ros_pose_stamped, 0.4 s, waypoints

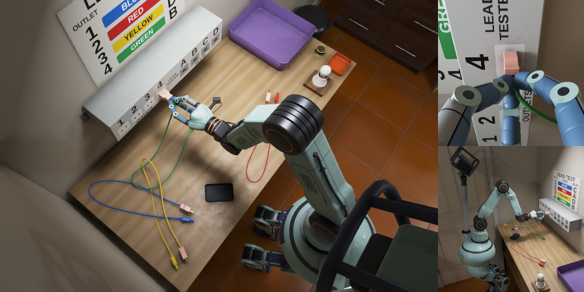R 554 -212 1042, 95 -29 -6, 9 50 -86, 0, tips 0 -3 148, 10 7 148, -7 4 148. Base. Camera 267 280 1978, 9 -38 -92, -94 -33 4
pose: {position: {x: 0.5539, y: -0.2122, z: 1.0421}, orientation: {x: -0.267, y: 0.679, z: -0.424, w: 0.537}}
gripper: {position: 0.0000}
thumb: {thumb_x: 0.0000, thumb_y: -0.0035, thumb_z: 0.1476}
index: {index_x: 0.0096, index_y: 0.0069, index_z: 0.1477}
middle: {middle_x: -0.0070, middle_y: 0.0043, middle_z: 0.1477}
base: {forward: 0.0000, left: 0.0000, turn_left: 0.000}

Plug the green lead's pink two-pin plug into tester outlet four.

pose: {position: {x: 0.5583, y: -0.2127, z: 1.0421}, orientation: {x: -0.265, y: 0.680, z: -0.422, w: 0.537}}
thumb: {thumb_x: 0.0000, thumb_y: -0.0085, thumb_z: 0.1457}
index: {index_x: 0.0076, index_y: 0.0049, index_z: 0.1447}
middle: {middle_x: -0.0070, middle_y: 0.0043, middle_z: 0.1447}
base: {forward: 0.0001, left: 0.0002, turn_left: 0.000}
